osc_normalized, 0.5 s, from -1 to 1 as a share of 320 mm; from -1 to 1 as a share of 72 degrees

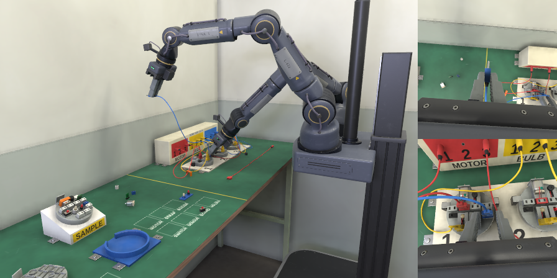R 545 121 52, 64 0 -77, 0 -100 0, 30. L 622 421 352, 46 0 -89, -1 -100 -1, 10. Base. Camera -167 1399 483, 48 -84 -24, -87 -49 -1

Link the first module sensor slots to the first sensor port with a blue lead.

[-0.087, 0.000, 0.087, 0.001, -0.003, -0.003, 0.46, 0.003, -0.167, -0.069, 0.000, 0.001, -0.003, 1.00, 0.000, 0.000, 0.000]
